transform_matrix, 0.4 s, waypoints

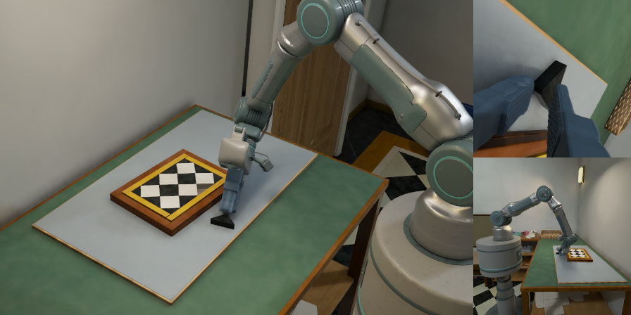R 525 59 46, -23 72 -65, -19 62 76, 20. Base. Camera -73 1024 972, 43 -71 -56, -83 -55 6
matrix: -0.954 -0.191 -0.229 0.525 -0.298 0.623 0.723 0.059 0.004 0.759 -0.652 0.046; gripper: 0.020
base: 0.000 0.000 0.000

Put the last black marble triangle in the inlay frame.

matrix: -0.955 -0.242 -0.172 0.522 -0.297 0.788 0.539 0.068 0.005 0.566 -0.824 0.058; gripper: 0.034
